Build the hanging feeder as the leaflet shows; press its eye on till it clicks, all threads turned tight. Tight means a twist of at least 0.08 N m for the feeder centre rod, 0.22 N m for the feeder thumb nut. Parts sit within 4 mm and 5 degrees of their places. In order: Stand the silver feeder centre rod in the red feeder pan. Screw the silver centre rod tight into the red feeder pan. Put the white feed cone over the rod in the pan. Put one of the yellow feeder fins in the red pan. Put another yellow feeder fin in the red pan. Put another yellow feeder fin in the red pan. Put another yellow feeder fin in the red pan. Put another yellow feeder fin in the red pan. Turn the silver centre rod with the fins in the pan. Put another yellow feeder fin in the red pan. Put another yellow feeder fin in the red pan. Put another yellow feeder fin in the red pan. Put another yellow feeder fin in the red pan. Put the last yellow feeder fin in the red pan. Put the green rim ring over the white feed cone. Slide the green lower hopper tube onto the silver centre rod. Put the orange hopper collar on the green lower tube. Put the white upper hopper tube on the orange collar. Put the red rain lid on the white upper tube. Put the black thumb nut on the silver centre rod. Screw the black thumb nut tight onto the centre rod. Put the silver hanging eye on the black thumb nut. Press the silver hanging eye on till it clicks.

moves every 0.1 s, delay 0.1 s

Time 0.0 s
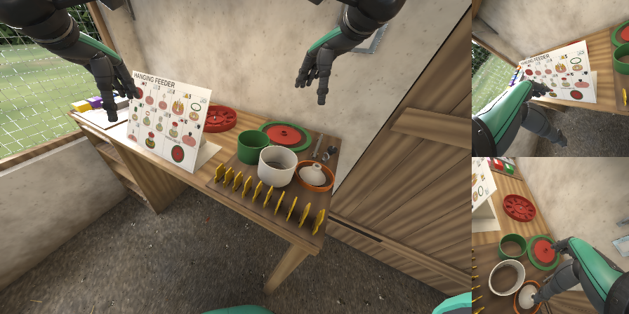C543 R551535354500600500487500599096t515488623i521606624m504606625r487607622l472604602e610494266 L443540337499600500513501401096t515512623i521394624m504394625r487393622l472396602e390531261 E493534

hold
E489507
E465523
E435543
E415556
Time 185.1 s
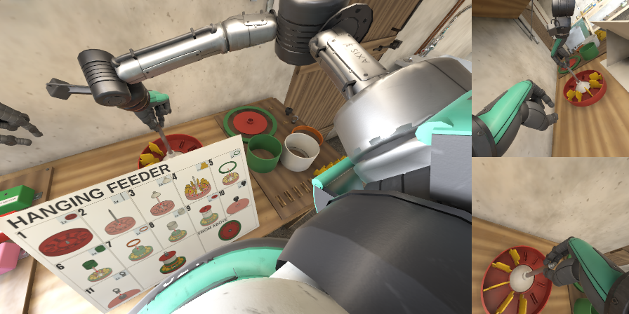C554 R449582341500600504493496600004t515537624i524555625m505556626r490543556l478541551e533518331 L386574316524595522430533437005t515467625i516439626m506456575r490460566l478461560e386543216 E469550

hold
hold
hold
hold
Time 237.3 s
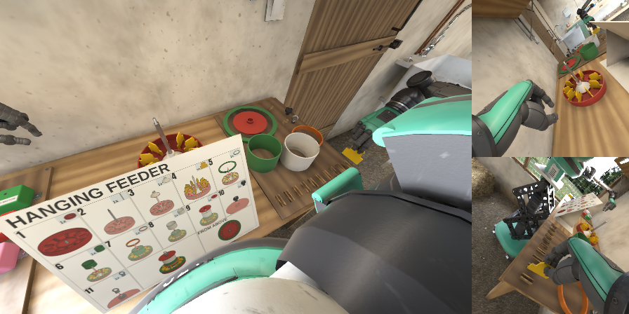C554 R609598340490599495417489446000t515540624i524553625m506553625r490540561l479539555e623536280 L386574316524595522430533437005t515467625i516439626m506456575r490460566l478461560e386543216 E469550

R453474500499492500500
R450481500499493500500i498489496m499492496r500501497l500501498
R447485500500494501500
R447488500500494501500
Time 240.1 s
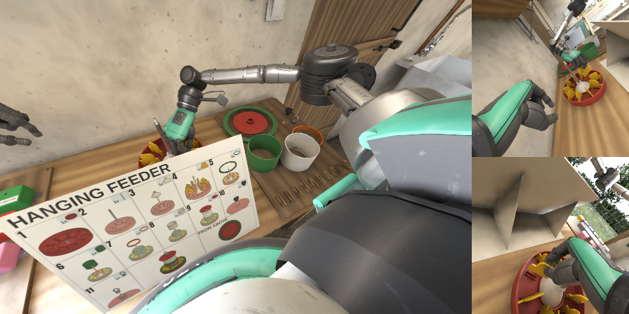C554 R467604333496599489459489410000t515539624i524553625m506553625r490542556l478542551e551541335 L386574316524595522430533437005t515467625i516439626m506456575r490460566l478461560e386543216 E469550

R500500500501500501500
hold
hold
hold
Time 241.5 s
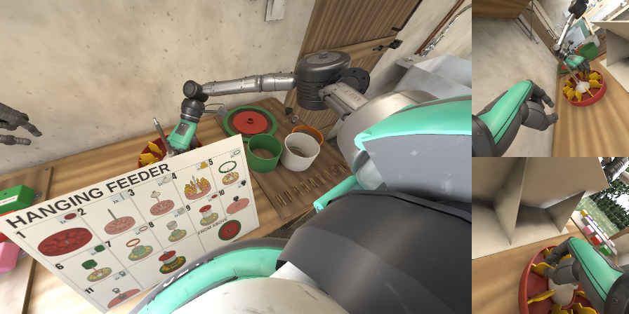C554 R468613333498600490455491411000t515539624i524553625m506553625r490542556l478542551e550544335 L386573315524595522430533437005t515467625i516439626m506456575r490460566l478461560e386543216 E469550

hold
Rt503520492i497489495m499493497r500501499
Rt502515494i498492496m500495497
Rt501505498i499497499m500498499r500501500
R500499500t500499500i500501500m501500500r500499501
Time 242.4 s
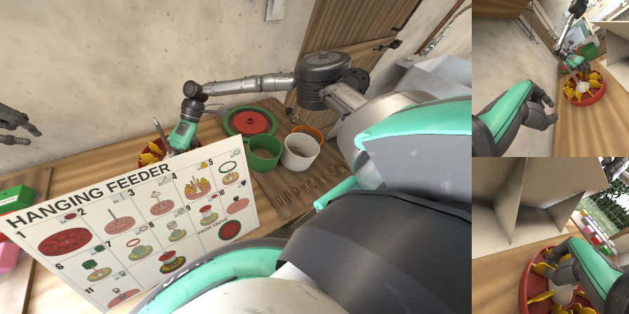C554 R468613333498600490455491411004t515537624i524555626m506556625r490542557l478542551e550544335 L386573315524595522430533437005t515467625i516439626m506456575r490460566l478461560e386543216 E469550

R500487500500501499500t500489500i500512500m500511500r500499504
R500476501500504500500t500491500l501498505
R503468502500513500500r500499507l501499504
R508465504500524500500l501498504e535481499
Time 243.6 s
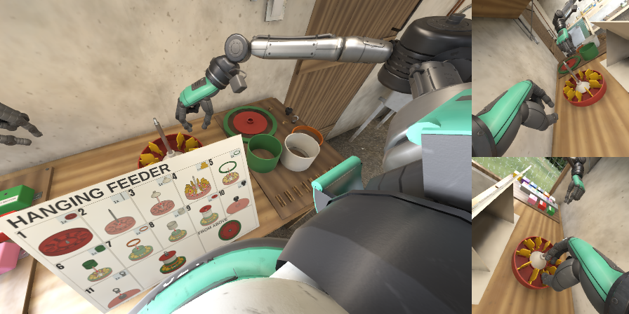C554 R480578342491600498401491492026t515526624i524567626m506567625r490540566l478539559e589527325 L386574316524594522430533437005t515467625i516439626m506456575r490460566l478461560e386543216 E469550

R519485517500531500500
R520488518500531500500e519497485
R521493520500531499500
R522498521501531499500
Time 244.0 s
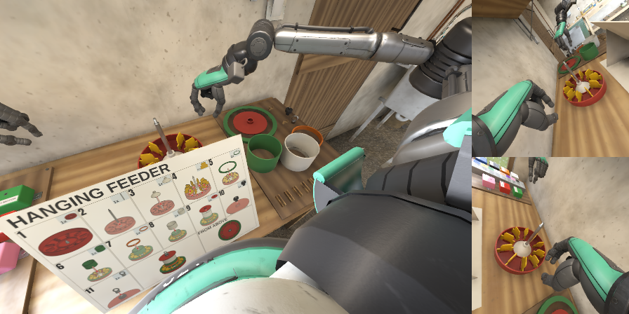C554 R489573350491600502408491537026t515526624i524567626m506567625r490540566l478539559e598526319 L386574316524595522430533437005t515467625i516439626m506456575r490460566l478461560e386543216 E469550

R522504522501531499500
R522508523500531500500
R522515523500531500500
R521520523500531499500
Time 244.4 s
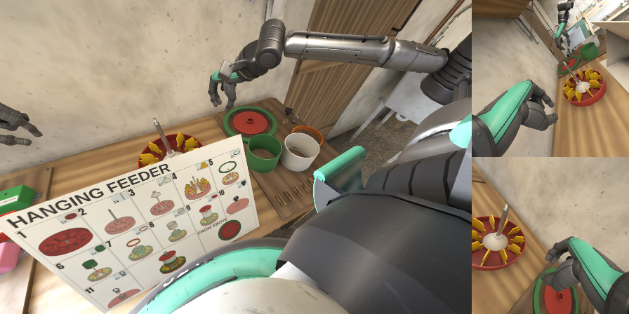C554 R499576360493600507435490575026t515526624i524567626m506567625r490540566l478539559e601529317 L386574316524595522430533437005t515467625i516439626m506456575r490460566l478461560e386543216 E469550

R519526521500531499500
R516532519500531499500e487500512
R514537516500531499500e481499515
R511540513500531499500e477500518
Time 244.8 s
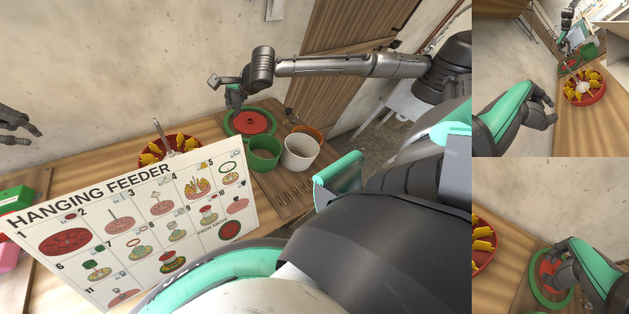C554 R506589369497600509476491597026t515526624i524567626m506567625r490540566l478539559e596529320 L386574316524595522430533437005t515467625i516439626m506456575r490460566l478461560e386543216 E469550

R509542509500532499500e469504521
R506541507500531499500e464505522
R504538504500530499500
R502534502500528499500
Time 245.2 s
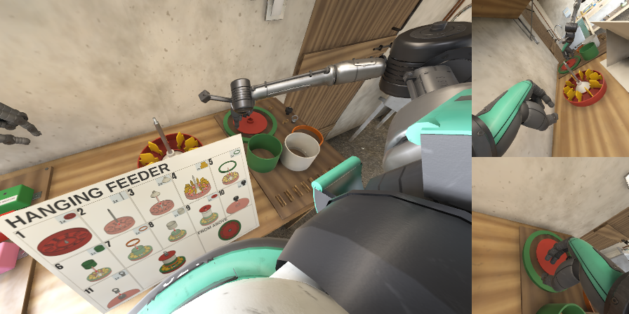C554 R510606372502600509522491597026t515526624i524567626m506567625r490540566l478539559e582531329 L386573315524595522430533437005t515467625i516439626m506456575r490460566l478461560e386543216 E469550

R500525501500522500500
R501518500500516500500
R501511499500511500500
R500507499500507500500
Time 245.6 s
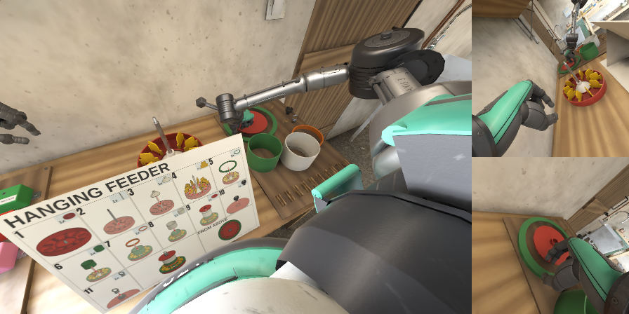C554 R510615372505600509547490588026t515526624i524567626m506567625r490540566l478539559e573535332 L386573315524595522430533437005t515467625i516439626m506456575r490460566l478461560e386543215 E469550

hold
hold
hold
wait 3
R501507500
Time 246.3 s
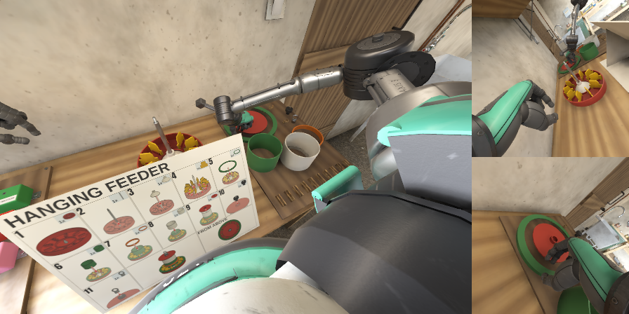C554 R510616372505600508549490587026t515526624i524567626m506567625r490540566l478539559e572535333 L386573315524595522430533437005t515467625i516439626m506456575r490460566l478461560e386543216 E469550

R501515500
R500518500
R500516499
R500508500
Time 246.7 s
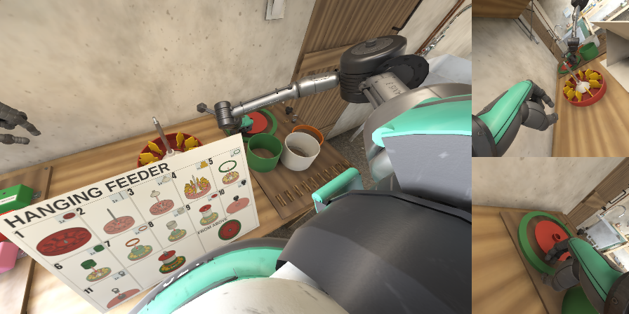C554 R510622372505600508549490587026t515526624i524567626m506567625r490540566l478539559e570538333 L386573315524595522430533437005t515467625i516439626m506456575r490460566l478461560e386543216 E469550

R500502500
hold
hold
R500500500500501500500t500504500i500495500m500496500
R499500500500502500500
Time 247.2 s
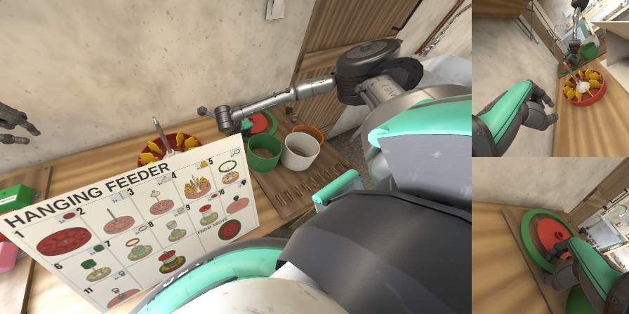C554 R510623372505600509549490587026t515526624i524567626m506567625r490540566l478539559e570539333 L386573315524595522430533437005t515467625i516439626m506456575r490460566l478461560e386543216 E469550

R498500501t500504500i500494500m500496500
R498500501500502499500t500504500i500494500m500495500
R499500501i500494499e494497501
R499500501500502500500t501499500i500500499m500495500
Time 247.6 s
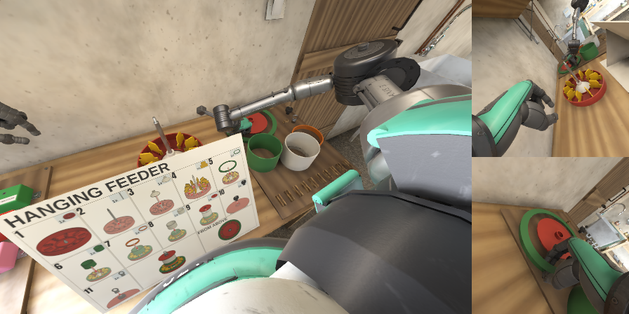C554 R510623373506599508552490585016t514530624i524561626m506561625r490540566l478539559e568539334 L386573315524595522430533437005t515467625i516439626m506456575r490460566l478461560e386543216 E469550

R498500501t502505499i499496499m500499499
R498501501500502500500t502515496i499493498m499496498r500500498l501501498
Rt503522493i498489497m499493496r500500497
R499498501501501500500t503522492i498489496m499491496l501501497
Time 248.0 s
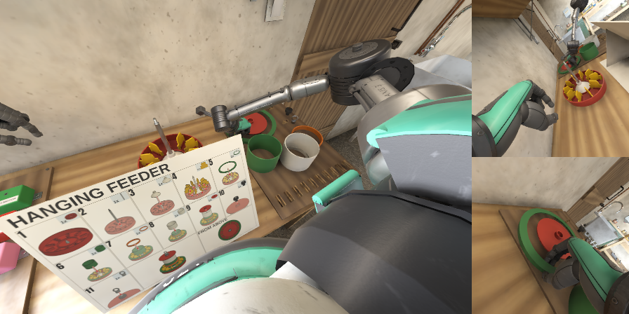C554 R509624373506600508554490584014t514531624i524560626m506560625r490540565l479539558e566539334 L386574316524595522430533437005t515467625i516439626m506456575r490460566l478461560e386543216 E469550

R499488501i498488496m500490496r500500497
R500477500r500500497l501500498
R501471500l500500498
R500468499t502520493i498487495r500500497l500500498
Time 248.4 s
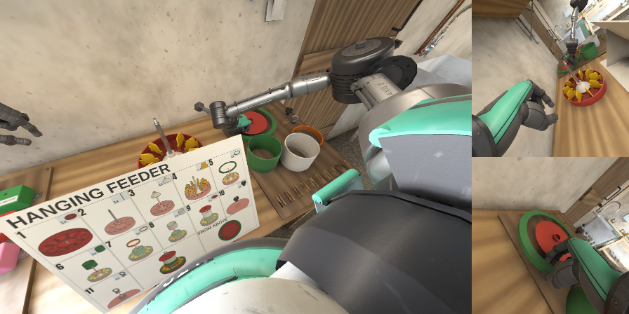C554 R509617373506599509554490583013t515532624i524561626m507561626r490540561l479540555e569536333 L386574316524595522430533437005t515467625i516439626m506456575r490460566l478461560e386543216 E469550

R502459497500498500500e512483497
R504451493500496500500m499489494r500501497l500501498e520479494
R507449485500492499500e525482491
R510450479500488499500e532485486 Le500497500
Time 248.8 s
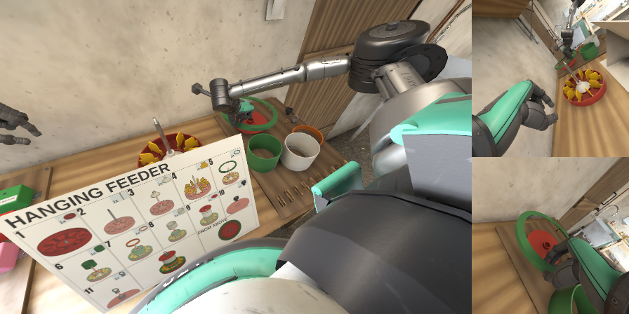C554 R510598371505600509550490586013t514532624i524560626m507561626r490541558l479540553e577528331 L386573315524595522430533437005t515467625i516439626m506456575r490460566l478461560e386543215 E469550

R513453474501484499500t504519494r500501498l500501498e538490481 Le500497500
R513452471501480500500e539493477
R512457468500477499500e541499474
R509456469501474499500t504520493r499502499e539501471
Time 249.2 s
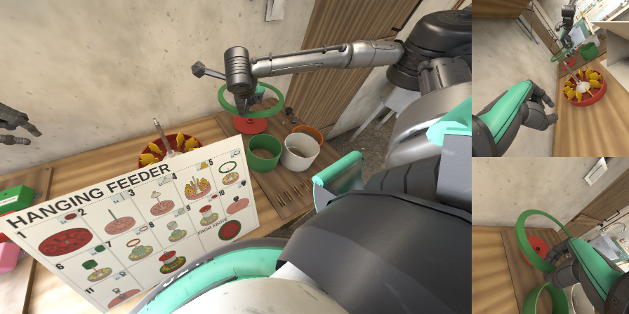C554 R515578359503599510526489596013t514532624i524560626m507561625r490542556l478542551e594526322 L386574316524595522430533437005t515467625i516439626m506456575r490460566l478461560e386543216 E469550

R503459473501471500500
R497462478501468500500
R491469486501467500500
R487476494501468500500
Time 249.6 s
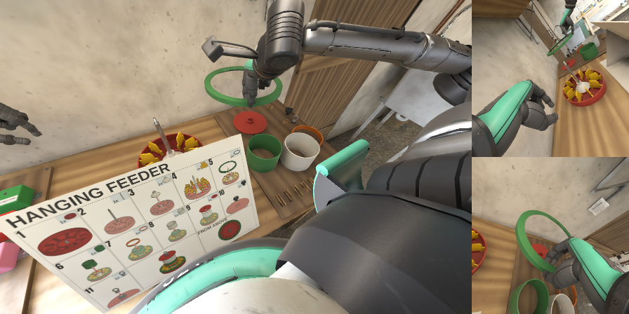C554 R515561348498599512481488597013t514532624i524560626m507561625r489543556l478542551e607529311 L386573315524594522430533437005t515467625i516439626m506456575r490460566l478461560e386542216 E469550

R484483502500468500500
R482489507500467501500
R482493510501467501500
R482496512501468502500
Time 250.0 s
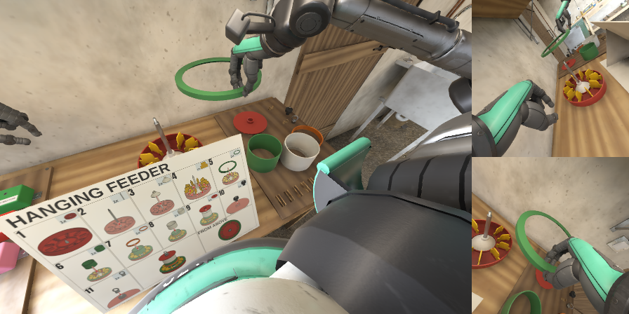C554 R508555349493599510437487577013t514532624i524560626m507561625r489543556l478542551e609530309 L386573315524595522430533437005t515467625i516439626m506456575r490460566l478461560e386542216 E469550

R481499514500468502500
R480502515500468502500
R480504516500467502500
R480506516500468502500e479490519
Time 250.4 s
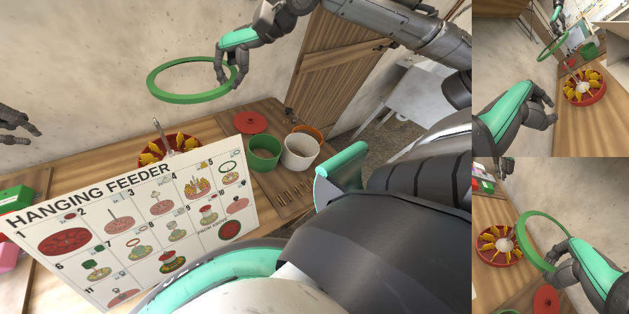C554 R500554354487599506409486538013t514532624i524560626m507561625r489543556l478542551e603527314 L386573315524595522430533437005t515467625i516439626m506456575r490460566l478461560e386542216 E469550

R480508515500468502500e474489522
R480509514501468501500e469492524
R479514512500468501500e463498526
R479518509500468502500e459500525
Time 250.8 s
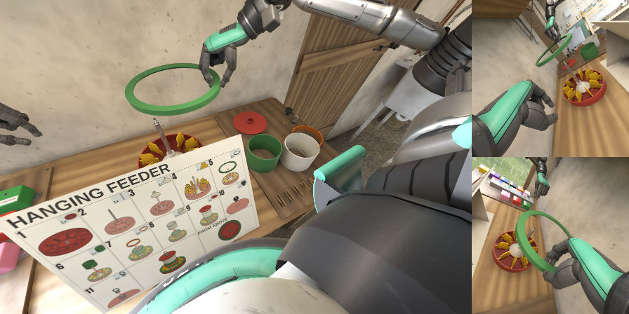C554 R491558360485599498402485491013t514532624i524560626m507561625r489543556l478542551e589524324 L386574316524595522430533437005t515467625i516439626m506456575r490460566l478461560e386543216 E469550

R479526503500471502500
R480534497500476502500
R481543492500485501500
R483548489
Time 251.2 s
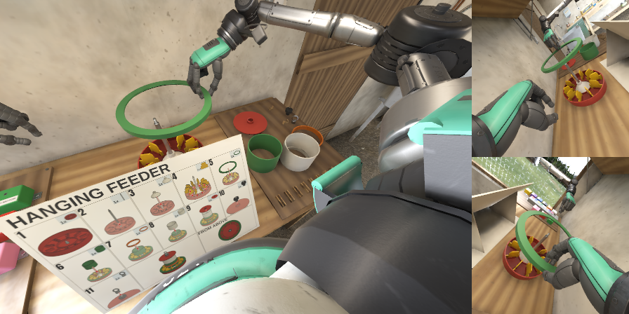C554 R482571360485598491413483453013t514532624i524560626m507561625r489543556l478542551e575529332 L386574315524595522430533437005t515467625i516439626m506456575r490460566l478461560e386542216 E469550

R487551489e491516504
R490551491e492514503
R493546494
R496539496
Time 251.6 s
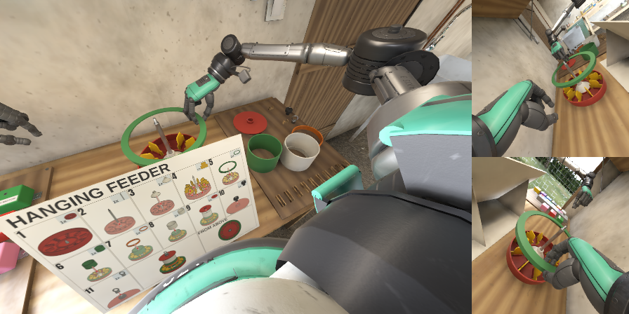C554 R476593356485599491414483451013t514532624i524560626m507561625r489543556l478542551e571535333 L386573315524595522430533437005t515467625i516439626m506456575r490460566l478461560e386542216 E469550

R498528498
R499517498
R500507499
hold
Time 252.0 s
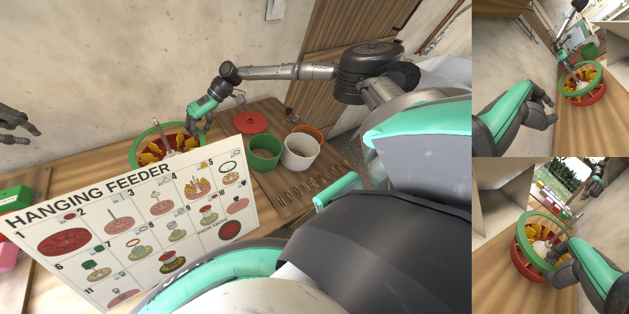C554 R475604355485599491414483452013t514532624i524560626m507561625r489543556l478542551e569539333 L386573315524595522430533437005t515467625i516439626m506456575r490460566l478461560e386542215 E469550

hold
hold
hold
hold
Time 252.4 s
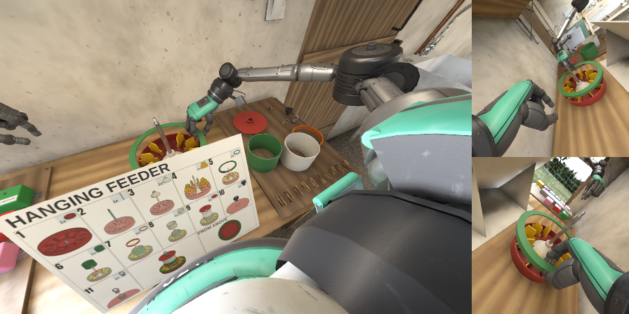C554 R475604356485599492414483452013t514532624i524560626m507561625r489543556l478542551e569539333 L386573315524595522430533437005t515467625i516439626m506456575r490460566l478461560e386542216 E469550

hold
hold
R497507502500500501500
R495514504500500502500
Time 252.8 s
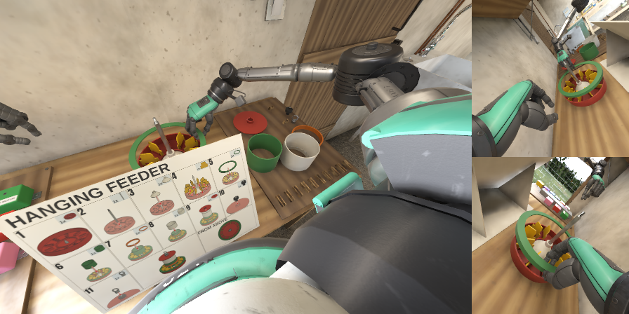C554 R474605356485598492414483452013t514532624i524560626m507561625r489543556l478542551e569540333 L386573315524595522430533437005t515467625i516439626m506456575r490460566l478461560e386542216 E469550

R496518502t505520493m498489495
R499519501e493506501
R500518500
R500516499
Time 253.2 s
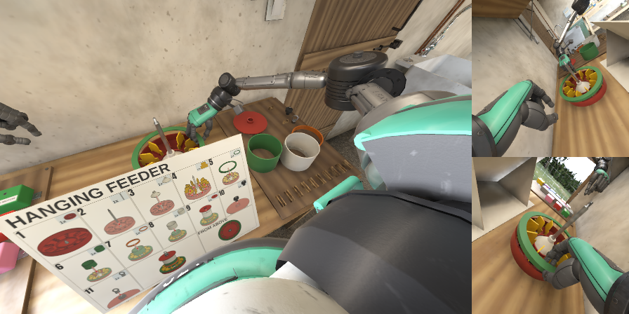C554 R473613357484598492414482452013t516531624i524560626m505560625r489543556l478542551e566543333 L386573315524595522430533437005t515467625i516439626m506456575r490460566l478461560e386542215 E469550

R501514499
R501510501
R500506500
hold
